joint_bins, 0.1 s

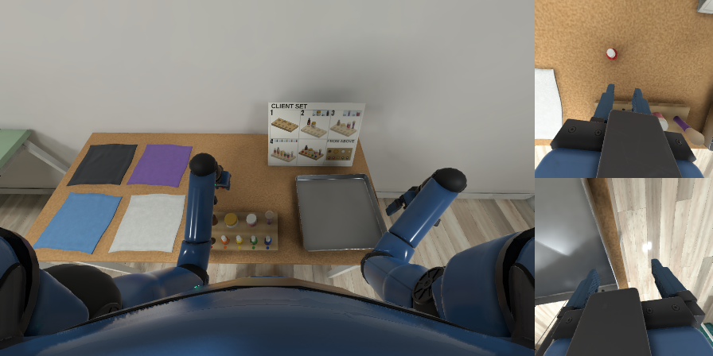R joints 43 15 100 0 -115 -43, 394 -512 117, 0 0 -100, 0 -100 0, 94. L joints -5 5 115 1 -105 -2, 498 178 132, 25 -3 -97, -12 -99 0, 34. Torso joints 715. Base. Head 0 58. Camera 99 0 827, 53 0 -85, 0 -100 0

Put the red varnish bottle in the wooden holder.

128 128 128 128 128 128 255 132 137 114 129 133 126 92 128 128 128 128 128 128
